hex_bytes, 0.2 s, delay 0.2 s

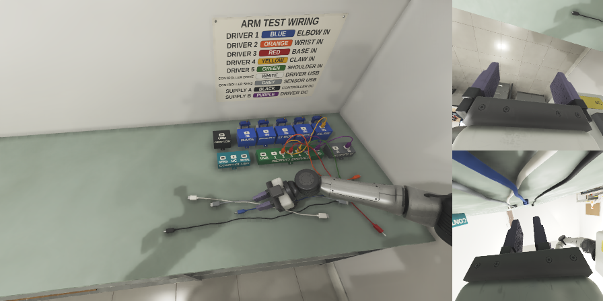R 114 596 235, -86 47 -20, 22 0 -98, 22. L -386 253 10, 0 100 0, 98 0 17, 94. Base. Head -10 52. Camera 1471, 0 79 62, 100 0 0

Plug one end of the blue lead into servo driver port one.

8018067FB8037E27FDC4D800800800800800800000800800800800800
